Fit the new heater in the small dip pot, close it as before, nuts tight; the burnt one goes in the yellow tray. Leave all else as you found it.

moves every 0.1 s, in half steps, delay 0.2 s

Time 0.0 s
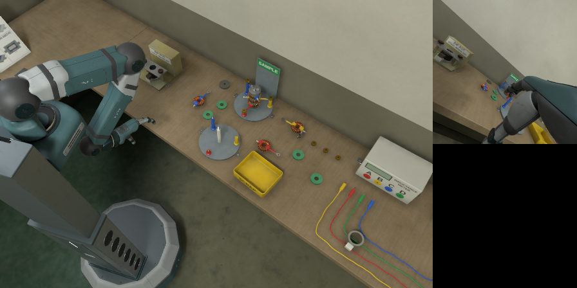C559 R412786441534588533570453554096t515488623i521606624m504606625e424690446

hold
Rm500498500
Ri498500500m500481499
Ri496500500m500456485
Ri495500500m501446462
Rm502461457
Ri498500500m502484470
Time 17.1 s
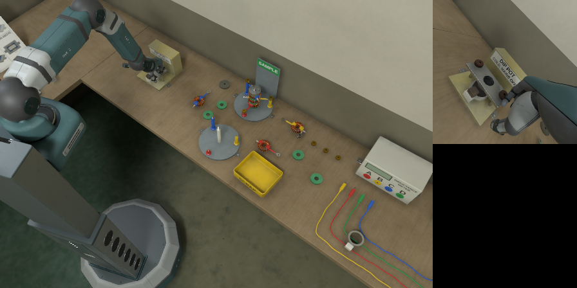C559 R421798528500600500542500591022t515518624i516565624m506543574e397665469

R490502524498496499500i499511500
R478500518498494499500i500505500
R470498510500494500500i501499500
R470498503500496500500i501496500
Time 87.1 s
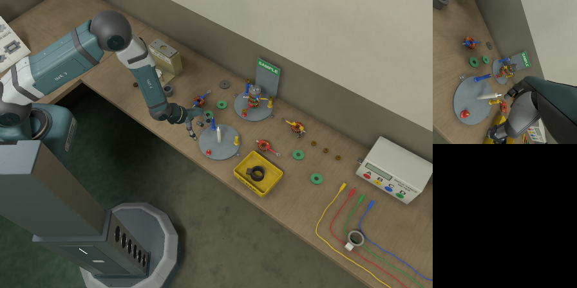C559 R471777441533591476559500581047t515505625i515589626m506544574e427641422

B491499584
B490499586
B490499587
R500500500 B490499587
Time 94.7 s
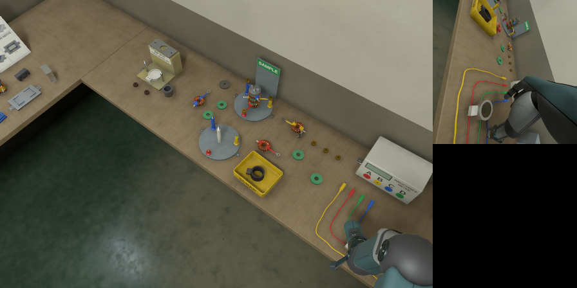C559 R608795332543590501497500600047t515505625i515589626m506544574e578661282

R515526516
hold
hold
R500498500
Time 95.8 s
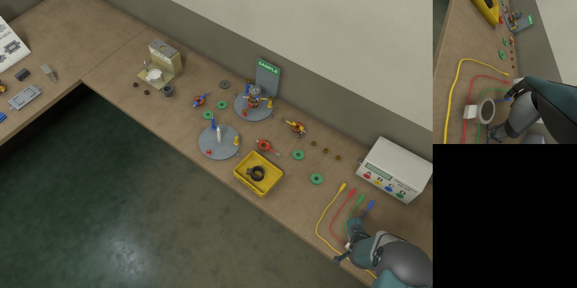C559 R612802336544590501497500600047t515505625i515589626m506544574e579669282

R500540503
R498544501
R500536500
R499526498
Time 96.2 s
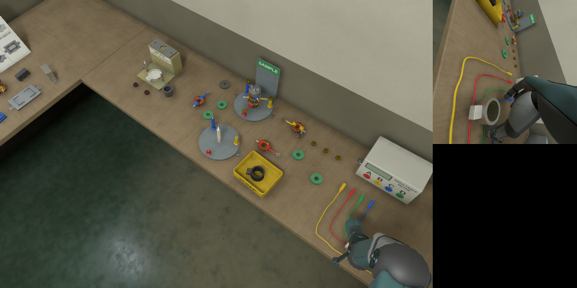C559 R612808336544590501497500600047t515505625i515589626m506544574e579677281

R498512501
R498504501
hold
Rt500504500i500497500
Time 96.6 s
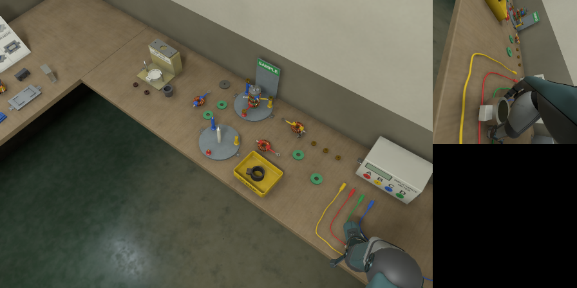C559 R612813336544590501497500600047t515505625i515589626m506544574e579681281

hold
Rt500504500i500497500
Rt500504500i500497500
Ri500497500
Rt500503500i500497500
Rt500503500i500496500
Rt500499500i500496500
Ri500496500
Ri500495500
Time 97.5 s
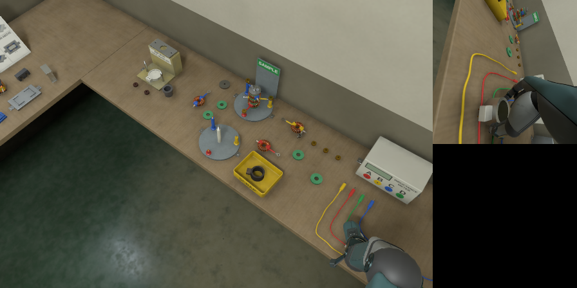C559 R612813336544590501497500600036t515511625i515580626m506544574e579680281

Ri500495500
Rt501507500i501494499
Rt501520497i502483496m500500497
Rt502532494i503473492
Rt502533493i503470491m500500497
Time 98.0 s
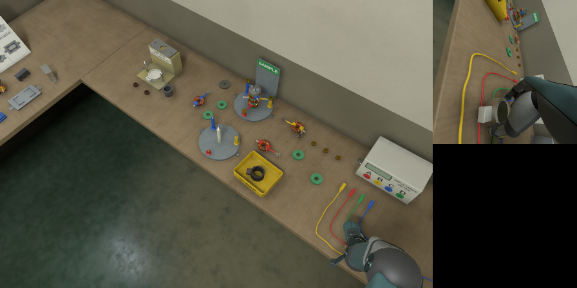C559 R612813336544590501497500600034t515511625i516576625m506544574e579680281

Rt503535492i504467490m500500497
Rm500500497
Rm500500497
Rm500500497
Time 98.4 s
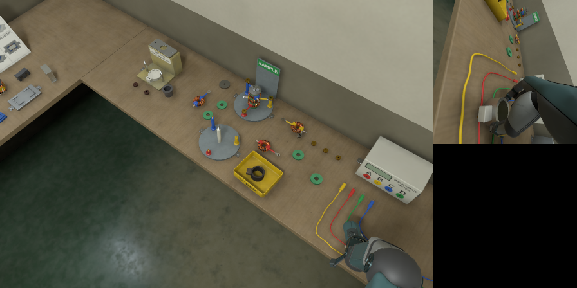C559 R612813336544590501497500600032t515513624i516575625m506544570e579680281

hold
Ri502468490m500500497
hold
R502502499
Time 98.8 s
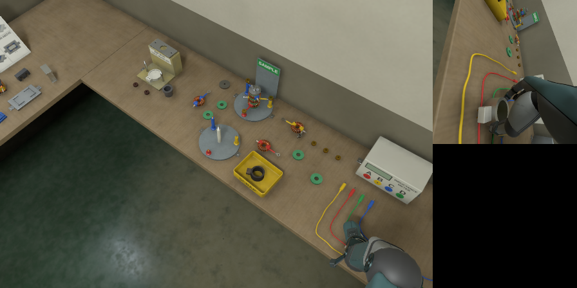C559 R612813336544590501497500600032t515513625i517575625m506544566e579680281

Rm500501498
R502500499
hold
hold
R500494500
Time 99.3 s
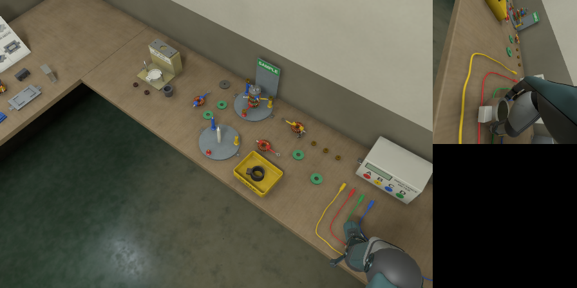C559 R612813336544590501497500600032t515513625i516575625m506545563e579681281

R500484500
R500462500
R500444500
R500432500
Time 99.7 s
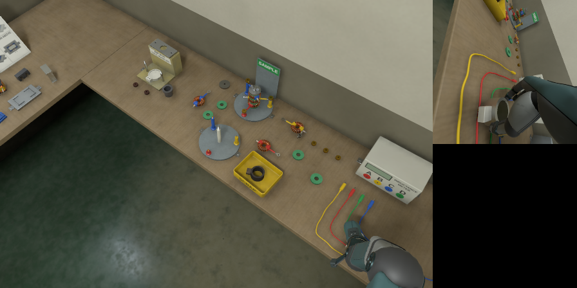C559 R612809336544590501497500600032t515513625i516575625m506545563e579677281

R500428500
R500426500
R500424500500500500500
R502426499
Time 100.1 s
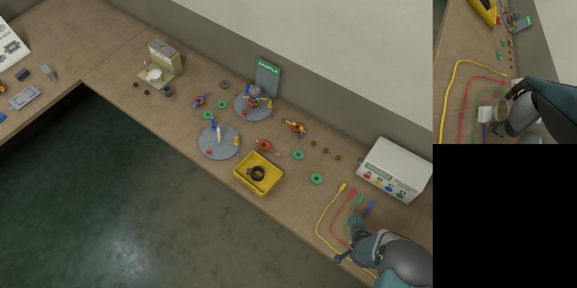C559 R612795336544590501497500600032t515513625i516575625m506545563e579662281

R502428499
R502438499
R500452500
R500474500
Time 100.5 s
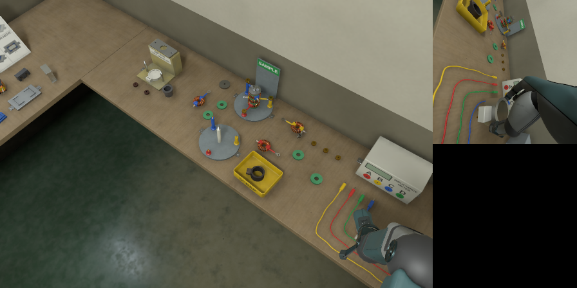C559 R612780336544590502497500600032t515513625i516575625m506545563e578649279

R500490500
hold
hold
hold
B503500500
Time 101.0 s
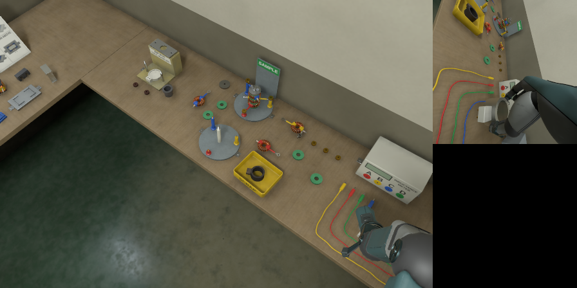C559 R612777336544590501497500600032t515513625i516575625m506545563e577646278

B508500500
B514500500
B518500501
B523500501
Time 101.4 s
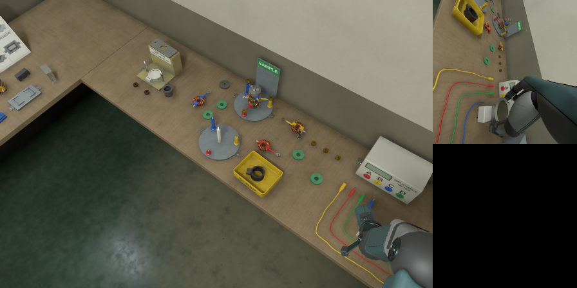C559 R610777338544590501497500600032t515513625i516575625m506545563e575646281

B527500502
B531500502
B535500502
B540500502
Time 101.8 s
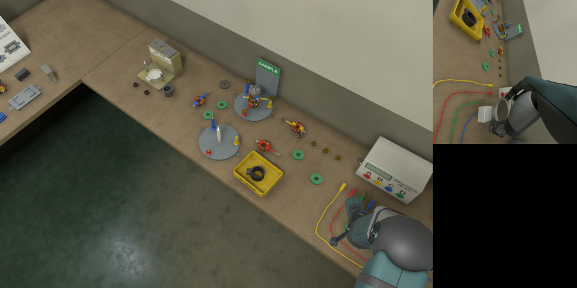C559 R601777348544590502497500600032t515513625i516575625m506545563e568646289

B544500502
B547500502
B550500503
B554500503
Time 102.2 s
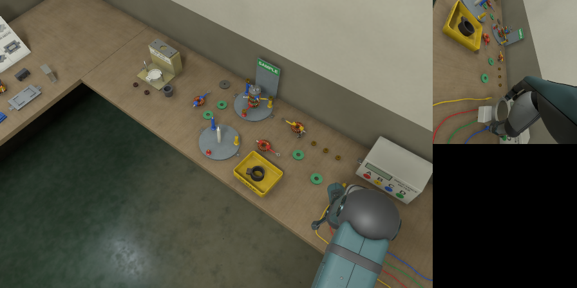C559 R590777360544590502496500600032t515513625i516575625m506545563e556646302

B558500503
B561500503
B564500503
B566500503
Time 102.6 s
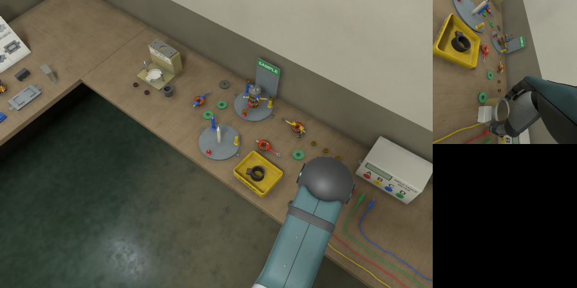C559 R573777378544590502496500600032t515513625i516575625m506545563e539646320

B569500504
B571500504
B573501504
B574500504
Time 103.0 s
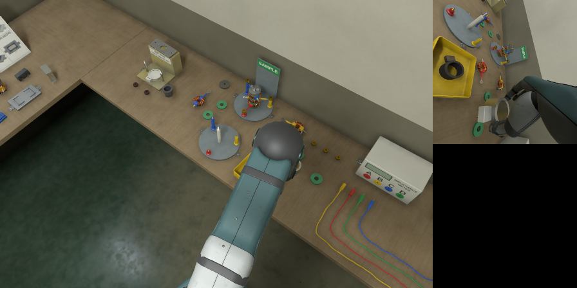C559 R552777400544590502495500600032t515513625i516575625m506545563e519646341

B576500503
B578500502
B578500504
B578500504
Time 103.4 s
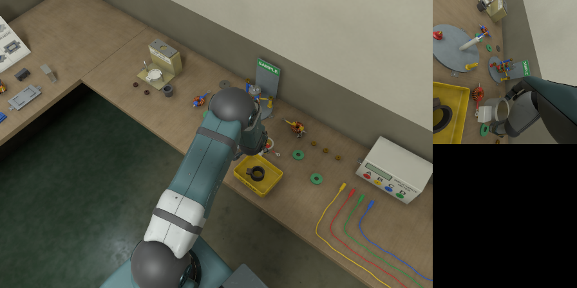C559 R529777424544590503494500600032t515513625i516575625m506545563e497646365

B578501504
B579501504
B579500503
B578500502
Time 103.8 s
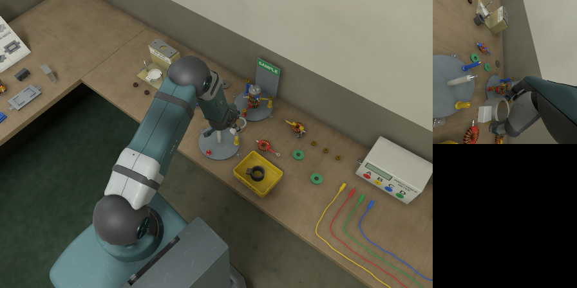C559 R501777451544590504492500600032t515513625i516575625m506545563e473646389

B577500503
B576501504
Rt504535491 B575500504
B574500503
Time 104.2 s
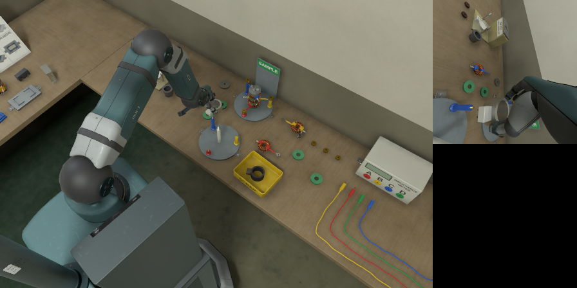C559 R481777472544590504491500600032t515513625i516575625m506545563e449646412

B572500502
B570500504
B567500504
B565501504
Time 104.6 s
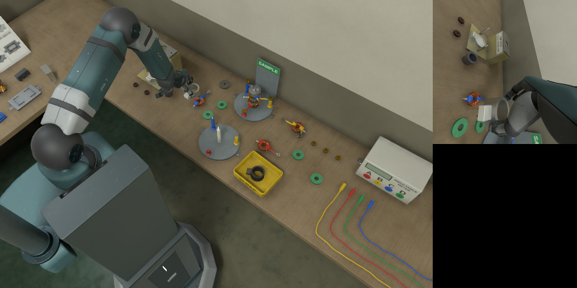C559 R458777494544590504491500600032t517513624i516576625m506545563e427646434

B562501503
B559500501
B555500500
B552500502
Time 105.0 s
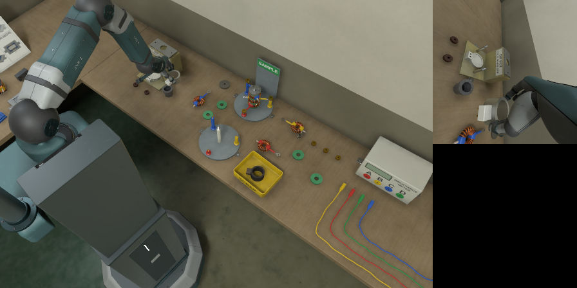C559 R438777513544590505490500599032t517513624i516576625m506545563e408646452

B549500503
B545500502
B541500502
B537500502
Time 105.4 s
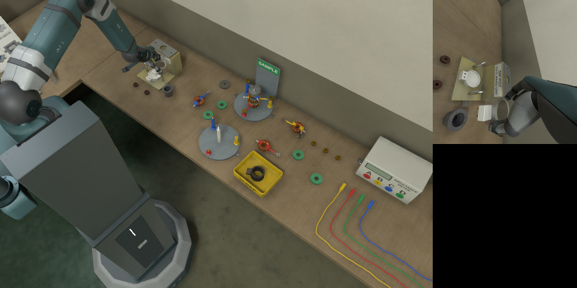C559 R422777528544590505489500599032t517513624i516576625m506545563e393646467

B533500502
B528500502
Rt501534491 B524500501
B520500501
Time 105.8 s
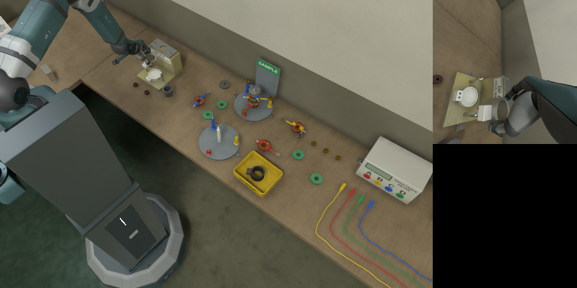C559 R411777538544590505489500599032t517513624i516576625m506545563e382646477

B515500501
B510500501
B506500500
hold
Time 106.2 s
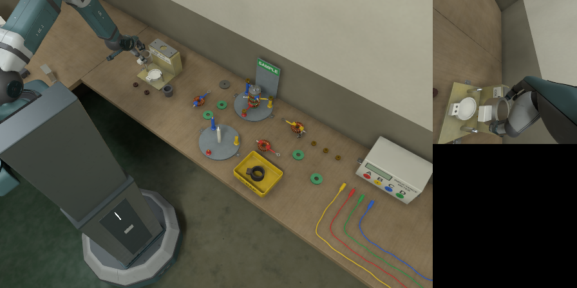C559 R406777543544590505488500599032t516513624i516576625m506545563e377646482

hold
hold
R507520507
R514544517501500497500
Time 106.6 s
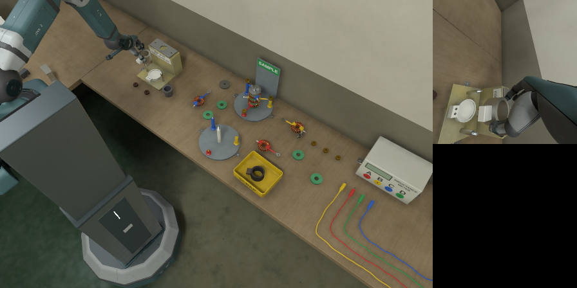C559 R406777543544590505488500599032t516513624i516576625m506545563e376646482

R517566522
R516574520
R509576511502500499500
R502572503
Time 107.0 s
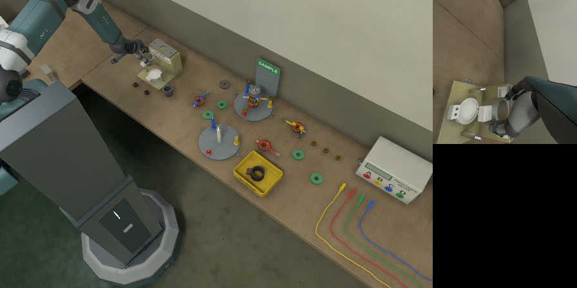C559 R409789547545589505488500599032t515513624i516576625m506545563e378659484

R497558499
R497540499
R497520499
hold
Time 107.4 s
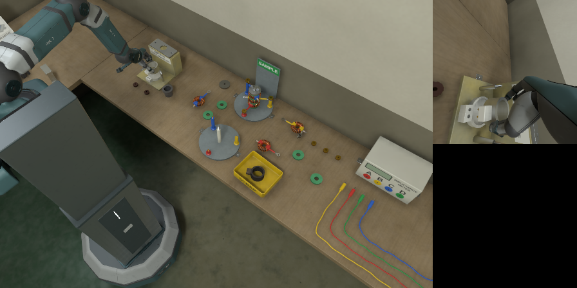C559 R409801547545589506488499599032t515513624i516576625m506545563e379671485

hold
R500498500
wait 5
R498498501
hold
hold
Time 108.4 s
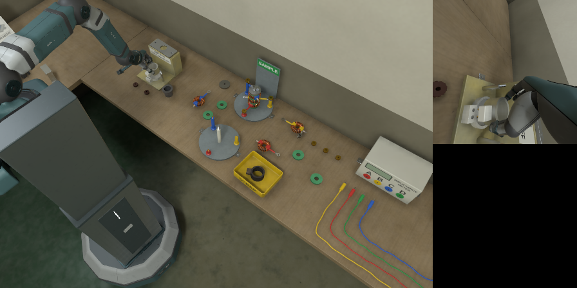C559 R409802547545589506488499599032t515513624i516576625m506545563e379672485

hold
R499502498
R501504497
R501504497
R499504498
R499510498
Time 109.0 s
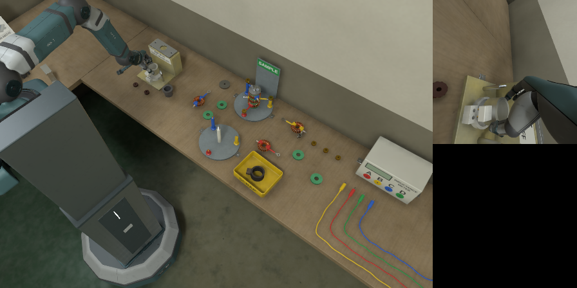C559 R409803547545589506488499599032t515513624i516576625m506545563e379673485

R500516500
R500518500
R500518500
hold
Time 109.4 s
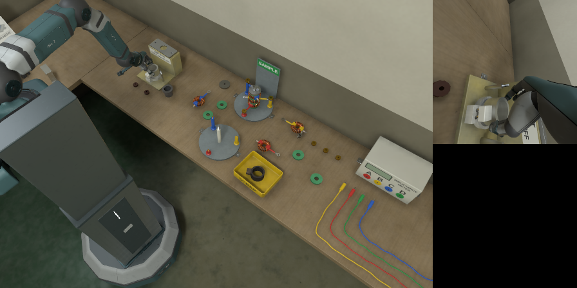C559 R409805547545589506488499599032t515513624i516576625m506545563e379676485

R499504498
hold
hold
Rt501518498i501483497
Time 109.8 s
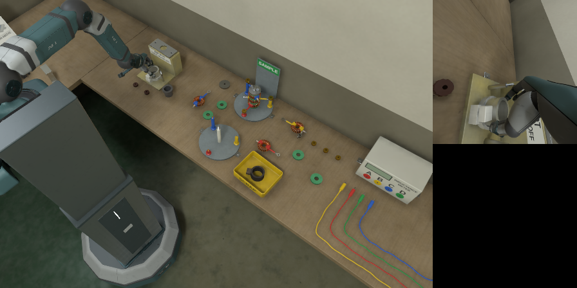C559 R409807547545589506488499599032t515514624i516576625m506545563e379677485

Rt501500500i500499500
Rt500498500i500502500
Rt500496500i500504500
Rt500492500i500509500m500499503
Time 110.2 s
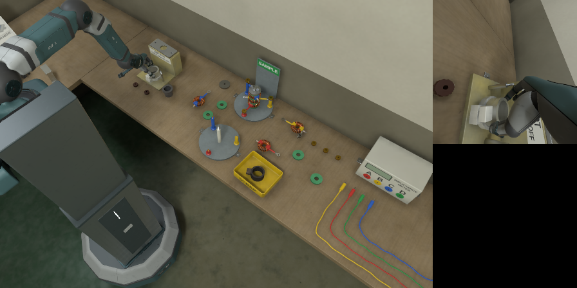C559 R409807547545589506488499599035t515511624i515578626m506545563e379677485

Rt501492500i501510500m500499506
R500500500t500496500i500507500m500500506
Rt501500500i500502500m500500506
Rt500502500m500500505
